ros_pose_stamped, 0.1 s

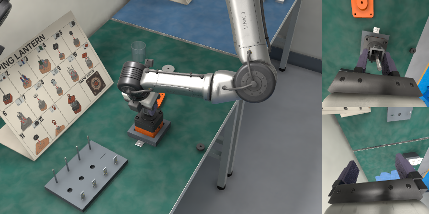R 576 -150 359, 0 0 -100, 0 100 0, 94. L 199 95 124, -37 0 -93, 0 100 0, 36. Base. Camera 1008 584 1046, -63 -34 -70, -47 88 -1
right_pose: {position: {x: 0.5761, y: -0.1498, z: 0.3589}, orientation: {x: 0.000, y: 1.000, z: 0.000, w: 0.000}}
right_gripper: {position: 0.0940}
left_pose: {position: {x: 0.1985, y: 0.0948, z: 0.1239}, orientation: {x: -0.002, y: -0.982, z: -0.001, w: 0.188}}
left_gripper: {position: 0.0364}
base: {forward: 0.0000, left: 0.0000, turn_left: 0.000}

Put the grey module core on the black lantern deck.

left_pose: {position: {x: 0.1985, y: 0.0948, z: 0.1209}, orientation: {x: -0.002, y: -0.982, z: -0.001, w: 0.189}}
left_gripper: {position: 0.0319}
base: {forward: -0.0002, left: 0.0000, turn_left: 0.000}
